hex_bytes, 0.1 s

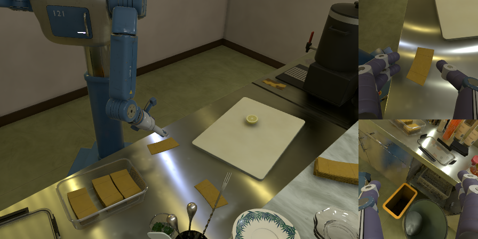R -750 651 735, 78 52 -36, -20 -33 -92, 126, tips 0 -75 146, 12 74 147, -12 74 147. L -51 705 890, 42 72 56, 72 12 -69, 62, tips 0 40 146, 12 -39 147, -12 -39 147. Camera 816, 2 60 80, 100 -4 0

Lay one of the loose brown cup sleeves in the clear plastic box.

8008008008008008000008008008008008008008008008007968148E87588208BA819800800800800800800800800800
